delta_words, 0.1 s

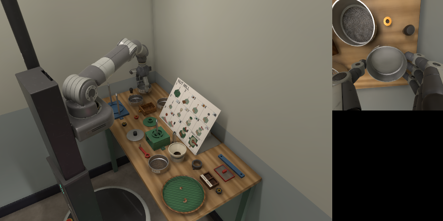R -182 991 1633, 0 100 0, -36 0 93, 103, tips 0 -67 176, 30 53 178, 0 60 178, -30 53 178. Camera 1863, -1 60 80, 100 1 0

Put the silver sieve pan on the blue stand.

R left 17 up 41 near 22 cw 6 close 15t500515500i500494500m500487500r500493500
